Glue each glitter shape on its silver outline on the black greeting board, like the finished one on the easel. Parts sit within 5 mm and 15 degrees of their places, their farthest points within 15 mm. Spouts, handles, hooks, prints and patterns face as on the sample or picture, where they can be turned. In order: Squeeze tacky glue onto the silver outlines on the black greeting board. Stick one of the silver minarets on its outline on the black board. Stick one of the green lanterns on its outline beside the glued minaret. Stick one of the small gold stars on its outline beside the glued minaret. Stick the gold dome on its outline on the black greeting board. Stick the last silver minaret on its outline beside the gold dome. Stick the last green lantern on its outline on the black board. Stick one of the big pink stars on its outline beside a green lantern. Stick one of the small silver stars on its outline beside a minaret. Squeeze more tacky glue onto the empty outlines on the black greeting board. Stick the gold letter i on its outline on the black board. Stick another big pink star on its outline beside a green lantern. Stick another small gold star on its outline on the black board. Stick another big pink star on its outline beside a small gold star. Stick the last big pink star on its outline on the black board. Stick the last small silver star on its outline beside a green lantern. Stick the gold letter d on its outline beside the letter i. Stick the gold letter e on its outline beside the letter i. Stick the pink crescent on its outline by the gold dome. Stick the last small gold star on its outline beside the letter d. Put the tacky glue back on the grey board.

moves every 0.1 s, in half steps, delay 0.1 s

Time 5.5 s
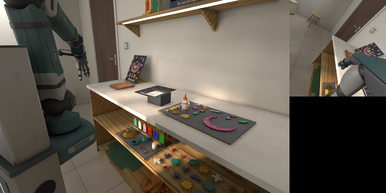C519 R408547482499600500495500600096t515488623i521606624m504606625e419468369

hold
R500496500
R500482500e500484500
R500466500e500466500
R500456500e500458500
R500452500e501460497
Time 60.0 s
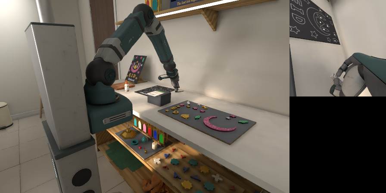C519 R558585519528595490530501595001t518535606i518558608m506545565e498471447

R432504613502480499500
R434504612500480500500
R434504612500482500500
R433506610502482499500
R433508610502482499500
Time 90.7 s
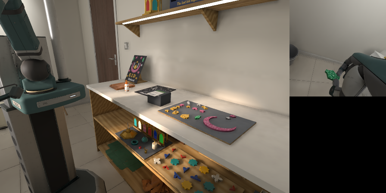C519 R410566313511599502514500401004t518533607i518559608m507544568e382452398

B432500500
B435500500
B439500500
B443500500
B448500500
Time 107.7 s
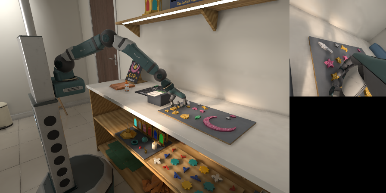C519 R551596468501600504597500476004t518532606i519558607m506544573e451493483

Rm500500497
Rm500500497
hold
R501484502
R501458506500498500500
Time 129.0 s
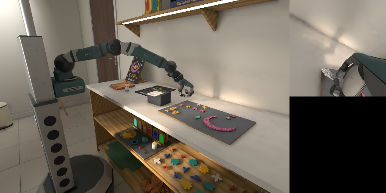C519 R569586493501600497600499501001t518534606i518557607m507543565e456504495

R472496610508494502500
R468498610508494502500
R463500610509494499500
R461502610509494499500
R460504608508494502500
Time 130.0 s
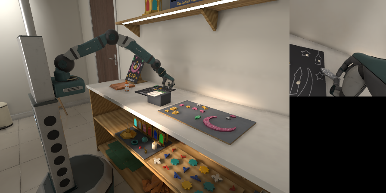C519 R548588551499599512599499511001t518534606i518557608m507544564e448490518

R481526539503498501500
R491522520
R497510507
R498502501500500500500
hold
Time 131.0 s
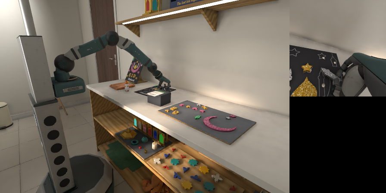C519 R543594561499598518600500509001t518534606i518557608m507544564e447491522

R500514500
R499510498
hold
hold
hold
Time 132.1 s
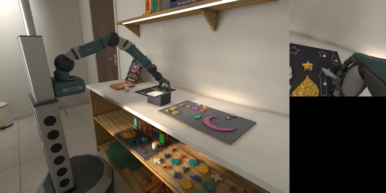C519 R543596561499598519600500508003t518533606i518558608m507544564e448493523

Rt500495500m500500506
Rm500500506
Rm499500506
hold
Rm500500503
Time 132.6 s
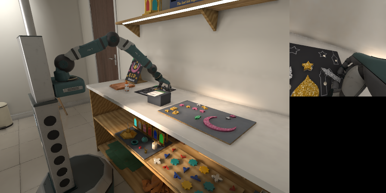C519 R543596561499598519600500508014t518527606i517567608m507544571e448493523

hold
Rm500500501
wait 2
R499500498
R493502497
R490502494
R487502494
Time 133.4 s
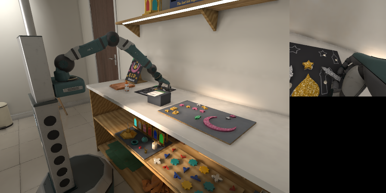C519 R542597561499598519600500508014t518527606i517567608m506543574e448492523

R486502497
R483502499
R484498500
R485498502
R485500502
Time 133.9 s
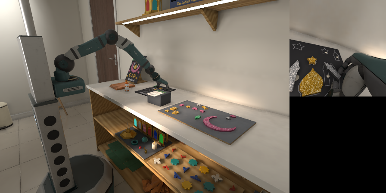C519 R538597560499598519600500508014t518527606i517567608m506543574e447489522

R484502505500498500500
R484500505
R484500505
R484500505500498500500
R485500506
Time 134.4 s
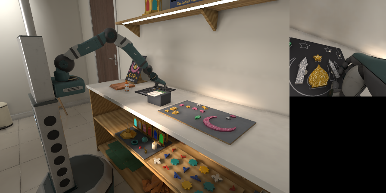C519 R534597561499598519600500509014t518527606i517567608m506543574e445487523

R489500504
R492500502
hold
R499500503498498501500
hold
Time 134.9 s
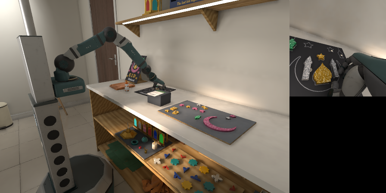C519 R532597562498598519600500510014t518527606i517567608m506543574e444485523

R500500500500500500500
R500494500
R500468500
R500438500
R499406498
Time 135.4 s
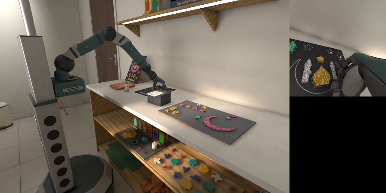C519 R532592562498598519599500510014t518527606i517567608m506543574e443484523

R499384498
R500374500
R500372500
R498386501
R498408501
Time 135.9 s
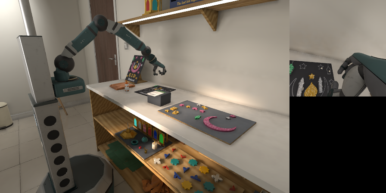C519 R532560562499598519599499510014t518527606i517567608m506543574e432469519

R501430502
R501450502
R500474500
hold
hold
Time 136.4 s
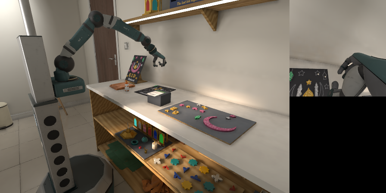C519 R531546562498598519599500510014t518527606i517567608m506543574e427463517

hold
B500500504
B500500516
B500500534
R498500504 B500500550
R498500504 B500500560
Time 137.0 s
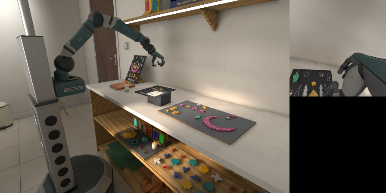C519 R528546570497598519599500515014t518527606i517567608m506543574e425463520

B500500564
B500500564
R500500500 B500500559
B500500549
B500500534
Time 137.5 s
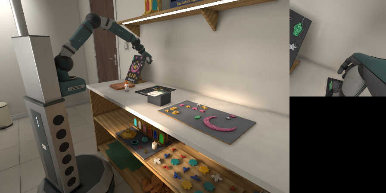C519 R504546607493598518592500538014t518527606i517567608m506543574e416463534

R502500499 B500500516
R503500498 B495500503
B485500499
B471500499
B458500500
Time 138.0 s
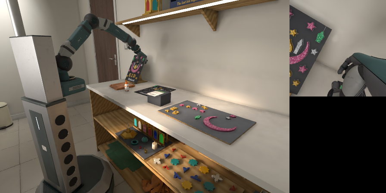C519 R495547613492598517590500544014t518527606i517567608m506543574e412463535

R498496497 B449500500
B443500500
B440500500
B440500500
B444500500
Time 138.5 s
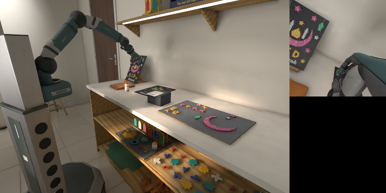C519 R481546589492598517590500544014t518527606i517567608m506543574e398463510

B451500500
B462500501
B475500501
B489500500
B503500494
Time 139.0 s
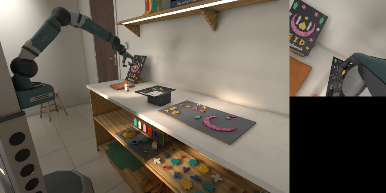C519 R468546568492598517590500544014t518527606i517567608m506543574e385463490

B518500483
B531499470
R503504501 B543498458
R504502500 B552498450
B557497445
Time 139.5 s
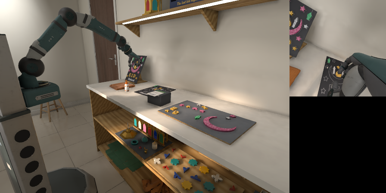C519 R485546566493598518593500536014t518527606i517567608m506543574e396463495

B559497441
R501500497 B559497442
B554497448
B547498454
R497498499 B536498465
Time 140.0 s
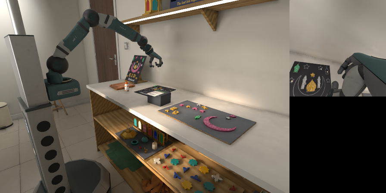C519 R527546556497598519599500515014t518527606i517567608m506543574e425463506

B524499477
R497498499 B510499491
R496496500
hold
hold
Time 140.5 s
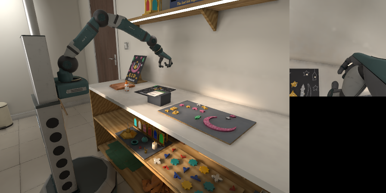C519 R541546551499598519600500508014t518527606i517567608m506543574e435463509

hold
hold
hold
R504486484500504500500t499501500i500498499 B500500500
R511476461500508500500t500504499i501495498m500500498
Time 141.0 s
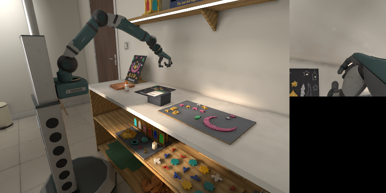C519 R541546551499598519600500508014t518527606i517567608m506543574e435463509

R518494424502514499500t500502500i500498499m500501500
R525522394503520501500t501505498i501495498m500500498
R530540382503524501500t500499501i500502501m500500502
R532544381502524499500m500500501
R529544380502522499500
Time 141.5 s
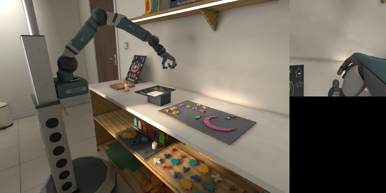C519 R547548530502598521600500492008t518531605i518563606m506543573e437463502

R531546379502522499500
R531548379502524499500
R529548380502524499500
R529546380502522499500
R529546380502522499500
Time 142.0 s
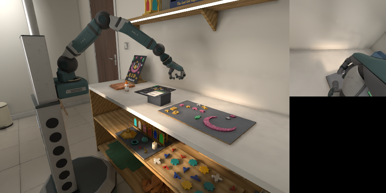C519 R555561498507597522596500471012t517528606i518566608m506544574e444469491

R529548380502522499500
R527548381501520497500
R529550380501520497500
R528550383502520499500
R528550383502520499500
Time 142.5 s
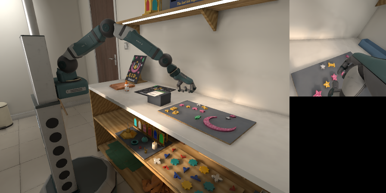C519 R563574466512597522588500452012t517528606i518566608m506544574e453482479

R526548384501518497500
R523546398501516497500
R520542416501514497500
R514536441501510497500
R508532463
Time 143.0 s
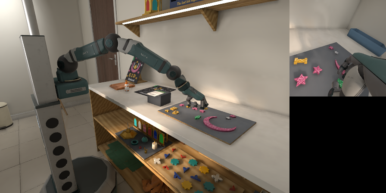C519 R570587438516596522579501439012t517528606i518566608m506544574e460501466

R503518482
hold
hold
R500500500500500500500
hold
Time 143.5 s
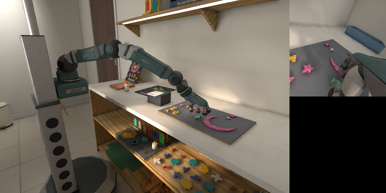C519 R571591433517596521578500437012t517528606i518566608m506544574e461507464

hold
R498504501
R498510501
R498516501
R500516500502502499500
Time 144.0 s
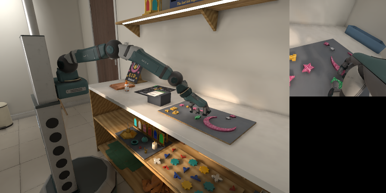C519 R571592433517596521578500437012t517528606i518566608m506544574e461508464

R500514500
R500510500500500500500
hold
Ri499500500
hold
hold
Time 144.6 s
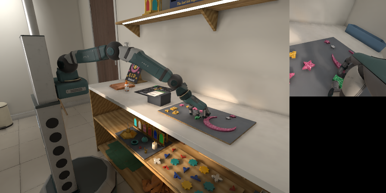C519 R571595433518596521577500437012t517528606i518566607m506544574e461510464

hold
R498504501
hold
R500506500
Ri500499501
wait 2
Rt500505500i500495500
hold
Ri500495500
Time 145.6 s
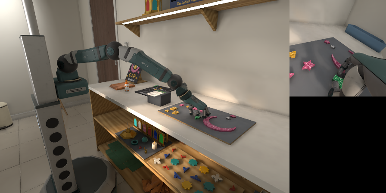C519 R571595433518596521577499437011t517529607i518565608m506544574e461510464

Ri501494500
Rt500501500
Rt500498500i501494500
Rt500499499i500499499
Rt500502498i500498498m500500498
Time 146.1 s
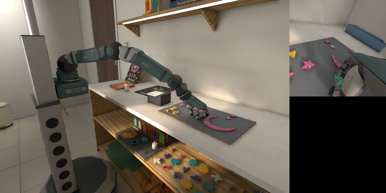C519 R571596433518596521577500437004t518532607i518559609m506544574e461510464

Rt500504498m500500497
Ri500498499m500500497
Rt500502499m500500497
Rm500500497
hold
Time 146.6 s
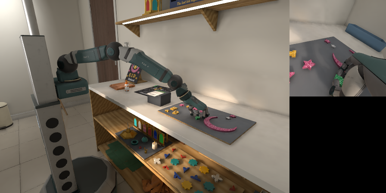C519 R571596433518596522577500437004t518533606i518559608m506544570e461510464

R498484501
R498458501
R484430505
R462412511
R445402517
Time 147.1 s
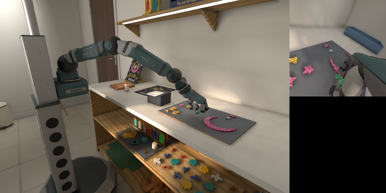C519 R569585434518596521577500437004t518533606i518560608m506544568e460502465

R437402519
R435404520m500500499
R435404520i501496498
R438410521501500502500t500502499m500500498
R446422518i501495498
